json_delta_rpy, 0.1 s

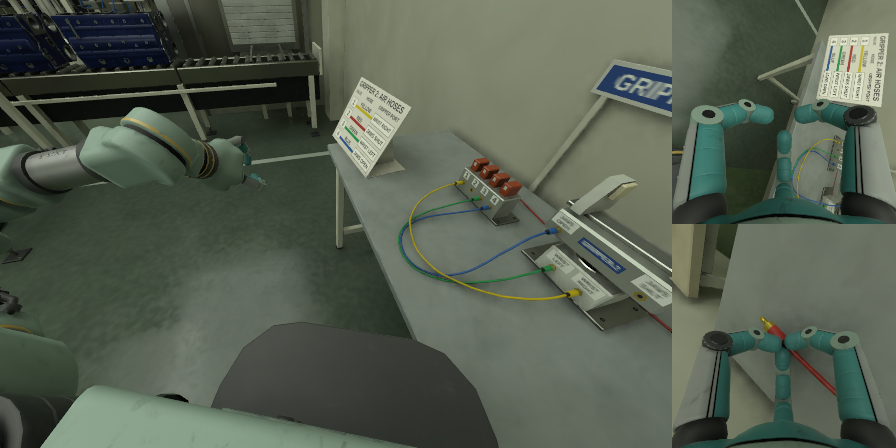R 111 -838 32, -54 -19 -82, 77 28 -58, 6, tips 0 -12 130, 10 4 133, -10 4 134. L 511 278 263, 77 0 -64, 64 0 77, 26, tips 0 21 133, 18 -11 132, -19 -10 132. Base. Camera 103 10 557, 68 11 -73, 15 -99 0

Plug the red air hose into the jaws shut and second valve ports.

{"right": {"grip": 0.00}, "left": {"position": {"x": 0.1, "y": -0.3, "z": 0.5}}}
